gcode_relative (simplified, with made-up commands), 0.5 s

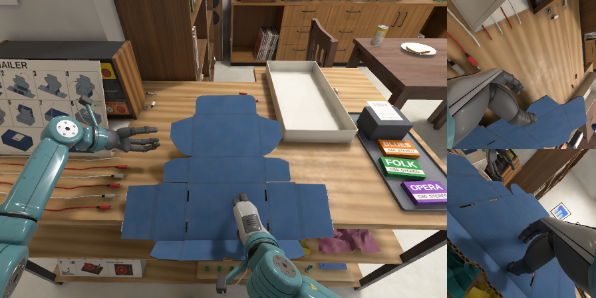R 417 -47 18, 41 0 -91, 90 17 41, 60, tips 14 10 125, 21 85 126, 4 85 125. L 634 207 111, 32 -94 -10, -34 -21 92, 60, tips 15 -9 125, 21 -84 125, 4 -85 126. Base. Head 0 46. Camera 151 0 554, 70 0 -72, 0 -100 0

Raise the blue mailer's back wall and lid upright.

T1 G91 G1 X1.0 Y0.1 Z-0.4 A0.0 B1.9 C-0.1 S60.4
T2 G91 G1 X4.2 Y-63.6 Z-3.3 A-1.0 B1.1 C1.3 S60.0
